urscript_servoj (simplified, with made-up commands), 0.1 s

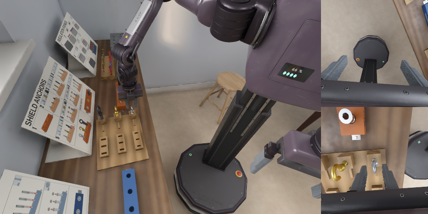R joints 79 124 -124 107 -46 -6 31, 114 -552 99, 0 0 -100, -61 79 0, 30. L joints 153 -1 -131 115 -27 43 -153, 375 -19 385, 0 0 -100, 0 -100 0, 110. Torso joints 822. Base. Camera 593 -226 730, -63 -22 -75, -39 92 5
right: servoj([1.3775, 2.1628, -2.1689, 1.8709, -0.8088, -0.0994, 0.5426])
right: rq_move(185)
left: servoj([2.6655, -0.0158, -2.2923, 2.0035, -0.4706, 0.7422, -2.6787])
left: rq_move(0)
set_torso([0.822])
set_base([0.000, 0.000, 0.0000])

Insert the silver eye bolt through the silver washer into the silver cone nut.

right: servoj([1.4307, 2.1352, -2.2467, 1.8326, -0.7754, -0.1122, 0.5315])
left: servoj([2.6614, -0.0177, -2.2939, 2.0048, -0.4696, 0.7361, -2.6780])
set_torso([0.825])
